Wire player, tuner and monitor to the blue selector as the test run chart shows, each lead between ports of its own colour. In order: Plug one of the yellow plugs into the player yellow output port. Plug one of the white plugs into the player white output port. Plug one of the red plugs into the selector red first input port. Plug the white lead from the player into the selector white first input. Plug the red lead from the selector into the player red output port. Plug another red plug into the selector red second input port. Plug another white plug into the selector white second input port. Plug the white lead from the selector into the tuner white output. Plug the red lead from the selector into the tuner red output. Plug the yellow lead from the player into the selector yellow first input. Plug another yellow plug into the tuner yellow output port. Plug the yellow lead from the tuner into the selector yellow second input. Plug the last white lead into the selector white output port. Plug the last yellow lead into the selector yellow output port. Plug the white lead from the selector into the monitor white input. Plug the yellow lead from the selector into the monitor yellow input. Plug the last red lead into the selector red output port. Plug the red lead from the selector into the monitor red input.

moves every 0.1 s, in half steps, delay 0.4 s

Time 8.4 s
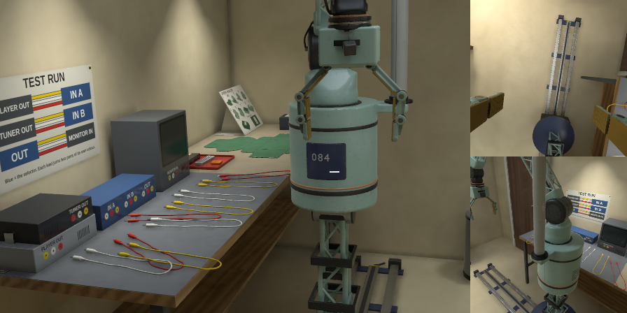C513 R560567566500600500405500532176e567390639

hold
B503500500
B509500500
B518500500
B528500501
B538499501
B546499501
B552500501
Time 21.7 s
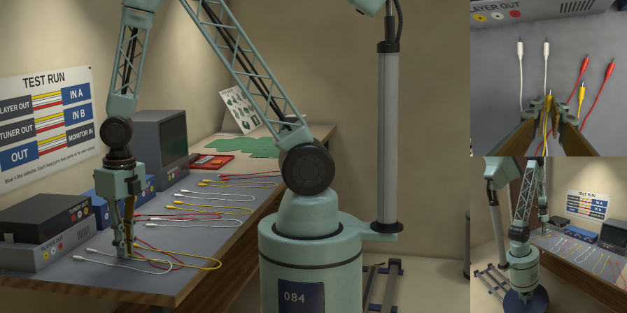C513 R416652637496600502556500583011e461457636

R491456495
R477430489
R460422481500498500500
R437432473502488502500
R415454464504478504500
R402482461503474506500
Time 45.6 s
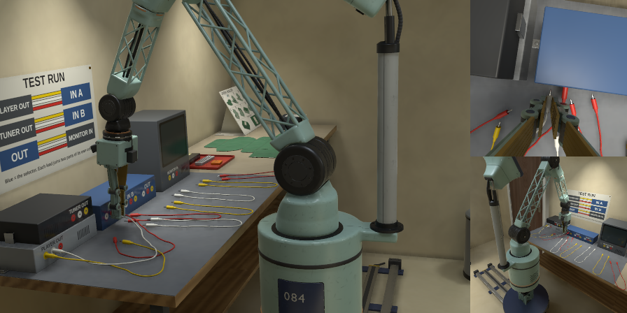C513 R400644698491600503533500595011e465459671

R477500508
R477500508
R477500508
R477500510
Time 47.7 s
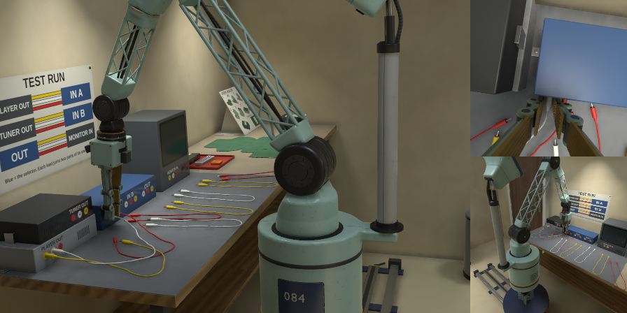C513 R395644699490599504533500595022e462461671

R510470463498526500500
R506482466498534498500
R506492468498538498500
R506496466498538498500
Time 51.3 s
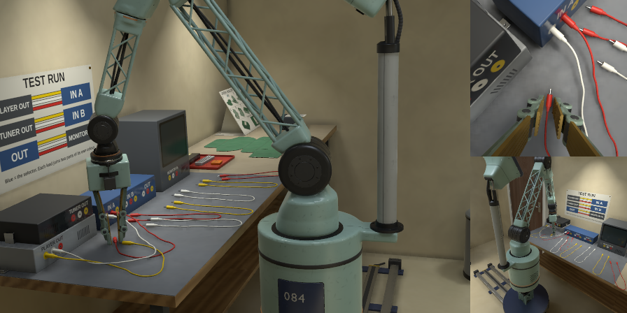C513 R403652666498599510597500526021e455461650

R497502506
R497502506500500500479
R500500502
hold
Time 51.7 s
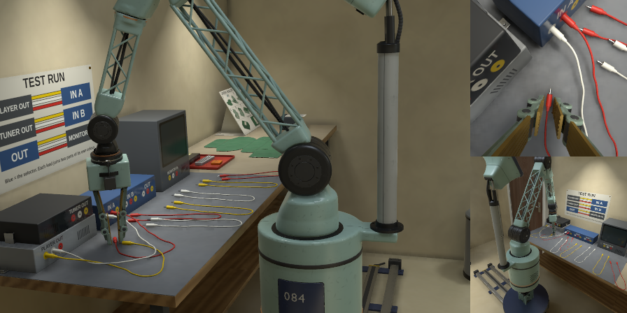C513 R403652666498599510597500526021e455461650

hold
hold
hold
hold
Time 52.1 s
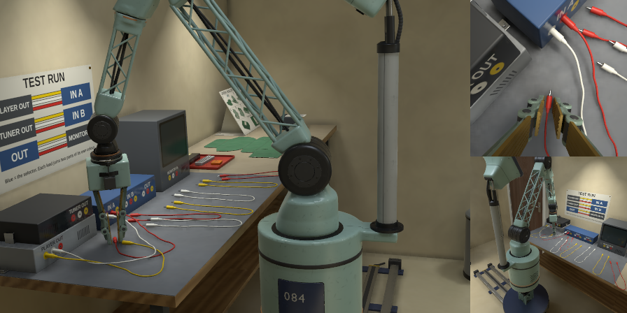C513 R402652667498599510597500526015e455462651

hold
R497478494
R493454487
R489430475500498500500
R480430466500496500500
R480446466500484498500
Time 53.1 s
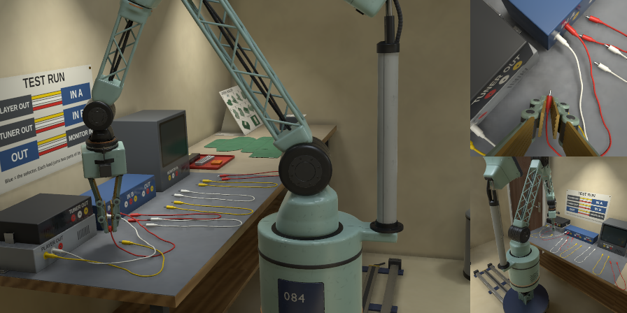C513 R400640662497599511596500527011e464455646

R481496474498462500500
R481498472498462500500
R481500472498462502500
R479504472500462502500
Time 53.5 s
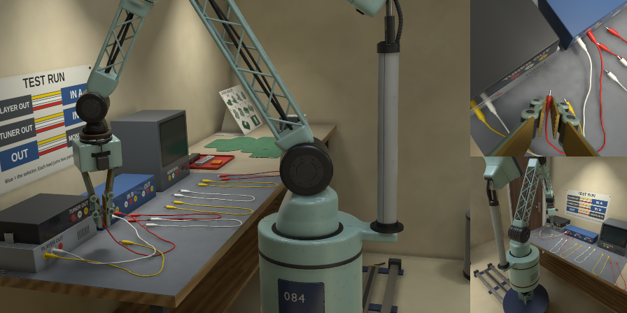C513 R397635657495599510587500550011e467454643

R479506474500462500500
R481508474498464500500
R480508478498464500500
R480508480498464502500
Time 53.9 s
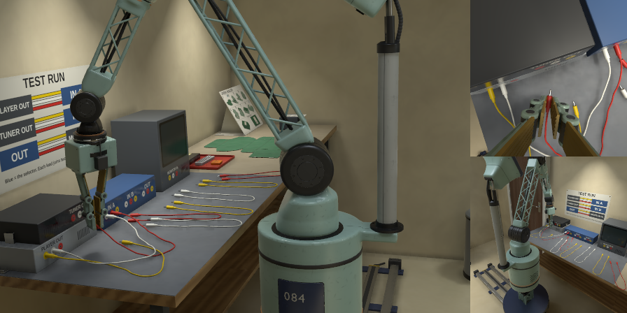C513 R393635651493599508570500572011e466454641

R480512482498468502500
R474522479498480502500
R464534476
R464538480500498500500
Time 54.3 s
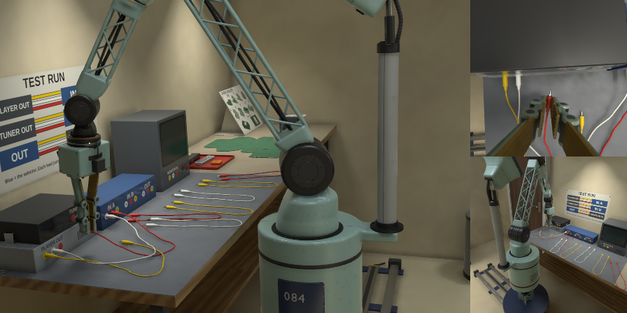C513 R388636646492599506548499588011e463456639

R473532487
R487518494
R494506497
hold
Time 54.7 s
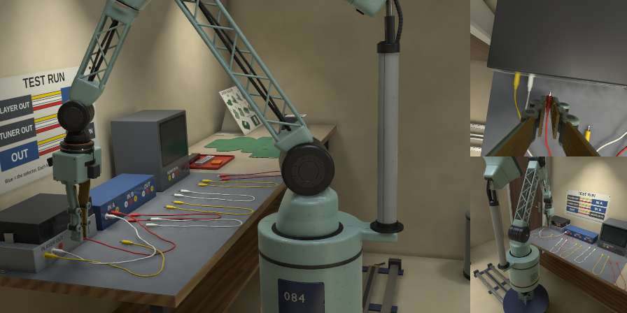C513 R384640642491599503533500594011e457459637

hold
R494500503
R483500506
R479500508
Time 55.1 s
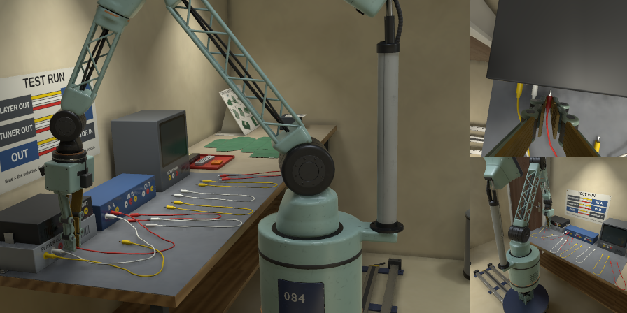C513 R379645639491600504533500594011e452463636

R479500508
R477500510
R475500509
R481500508
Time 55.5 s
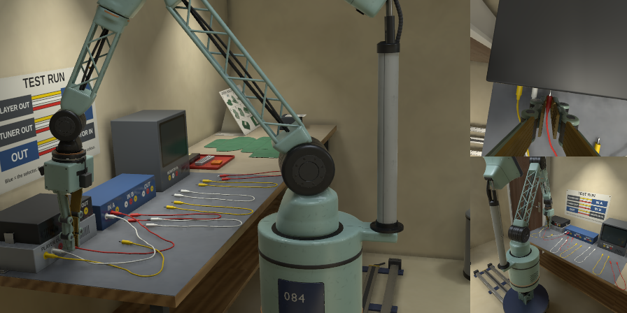C513 R378645640490599503533500594011e451463637

R489500505
R498500502
R504500500
R504500498
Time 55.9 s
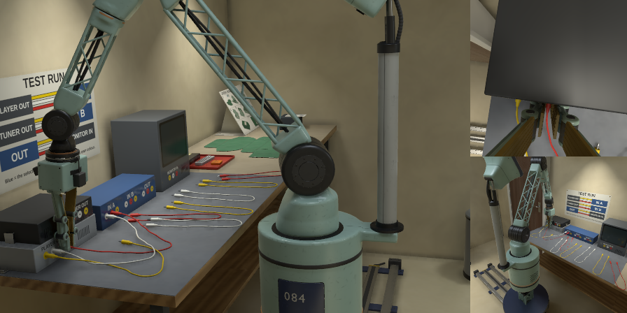C513 R374645641492600503533500594011e449465638

hold
hold
R504500500500500500511
hold
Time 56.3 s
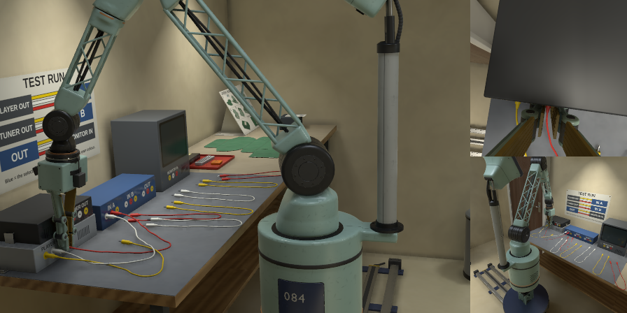C513 R374645641491600503533500594011e450464637

hold
hold
R504488502
R507468507
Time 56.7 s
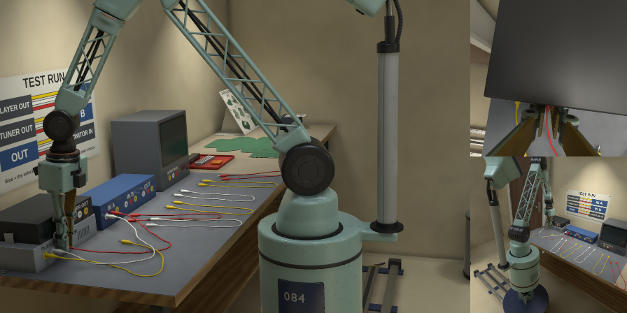C513 R374645641490599504533500594011e450464637

R516448522500500500504
R525438543500496500500
R535448566500492498500
R539468585500490498500
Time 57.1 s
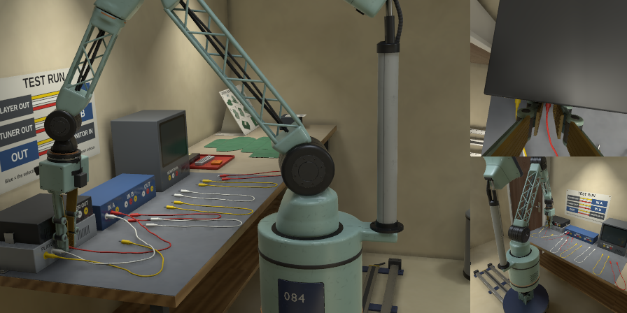C513 R374645641490599504533500594022e451464637

R538492597500488498500
R539500601500486498500
R539498601502486498500
R539498603502488498500
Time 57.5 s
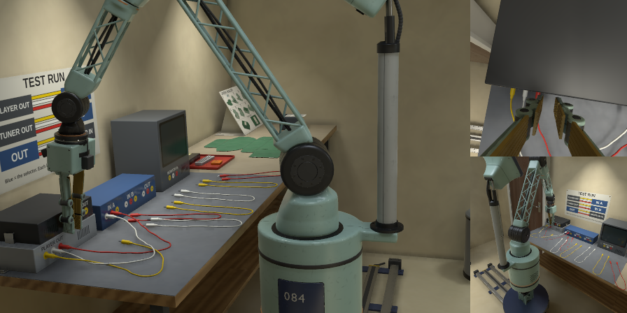C513 R378634647489599503531500595026e462457642

R539500603502488498500
R539502603504488498500
R539500601504488498500
R539500601504488498500
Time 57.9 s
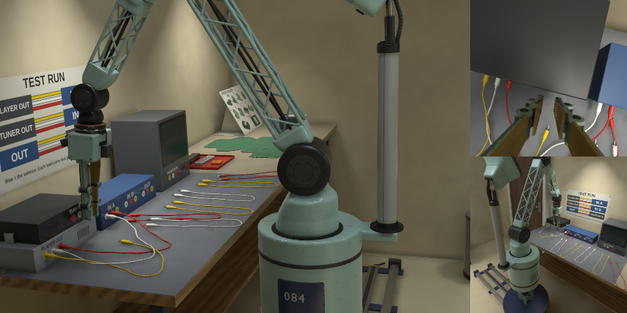C513 R387632670489599501521502598026e467455653

R539502603504486496500
R539502601504486496500
R537500599504488498500
R536500593504490498500
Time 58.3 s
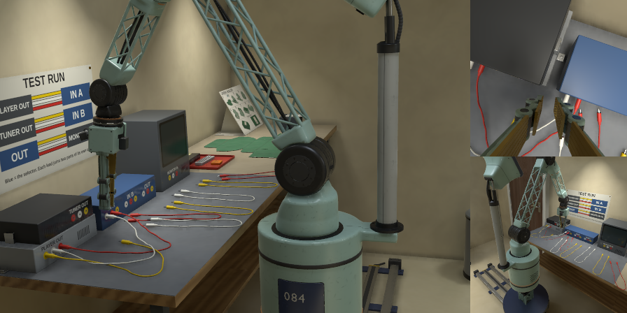C513 R395631691488599499512502599026e472454665

R530500578504490498500
R522502557
R514500534504496498500
R504500515
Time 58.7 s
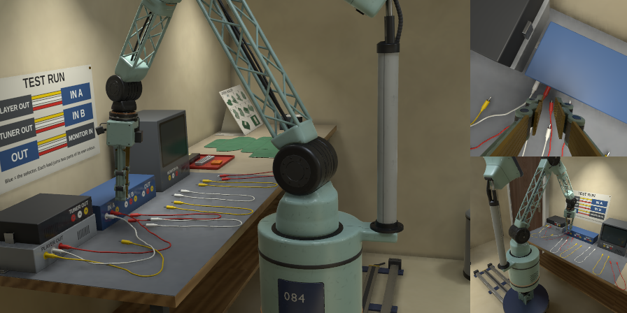C513 R402631710489599498503502600026e476455676

hold
hold
hold
R502518500502500498497
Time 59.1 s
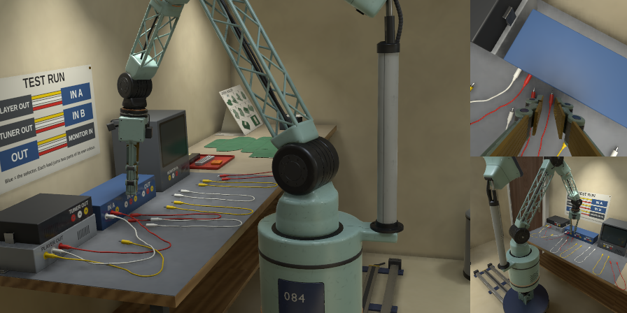C513 R407631724489599498497502600026e478456683

R504538502500500500497
R504558504500502500497
R506566505
R504564502
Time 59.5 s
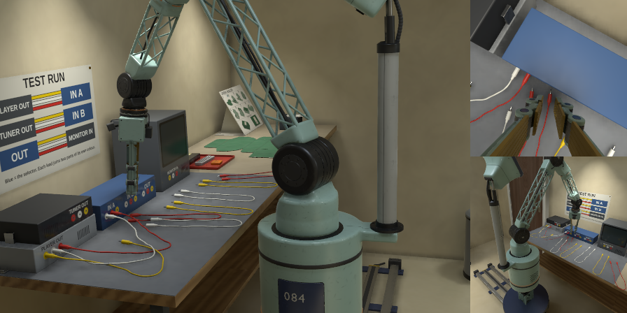C513 R408631725489599499496500600026e478456683

R504556502
R502542500
R500532500
R500518500
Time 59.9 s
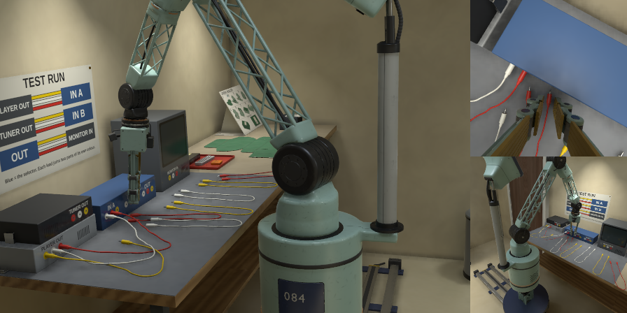C513 R408642726490599499497500600023e472461687

hold
hold
R500500500500500500477
hold
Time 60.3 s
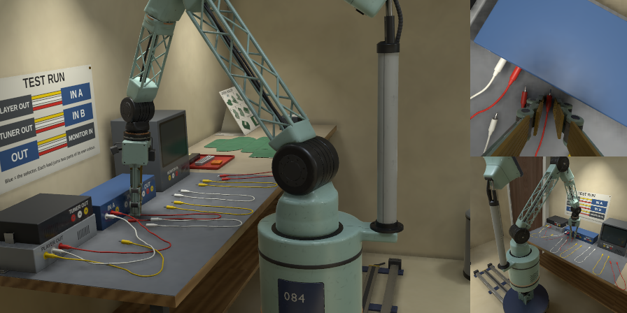C513 R409651726490599499497500600023e466466692

hold
hold
hold
hold
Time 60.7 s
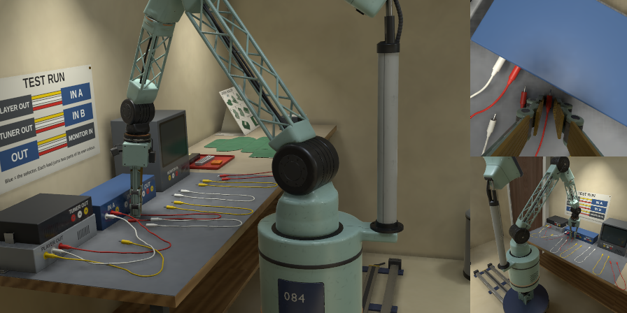C513 R409652726490599500497500600023e465466692

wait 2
R504476502
R509452505500502500500
R517438510500510500500
R521450514500520500500
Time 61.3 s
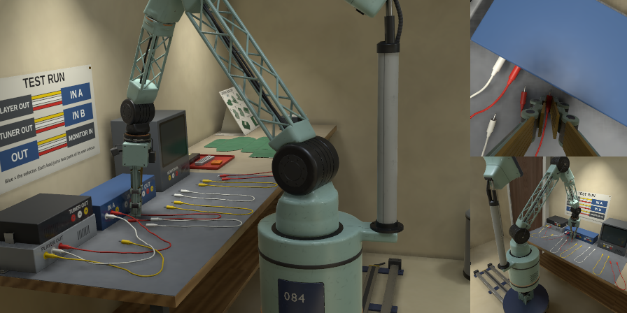C513 R409652726490599500497500600011e465466692

R522468519498530498500
R520486520500536498500
R514504522500538498500
R508510519500534498500
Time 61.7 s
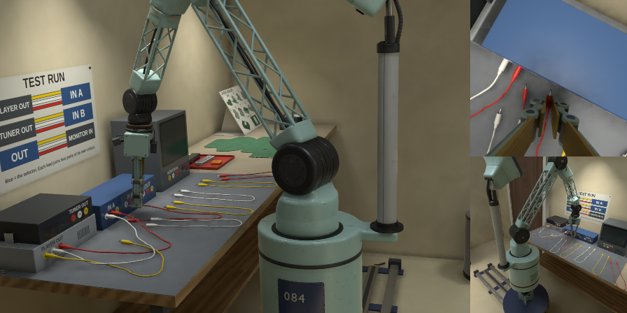C513 R411643728489599500502500600011e472461689

R494518521500522498500
R486520521
R488516515502500500500
hold
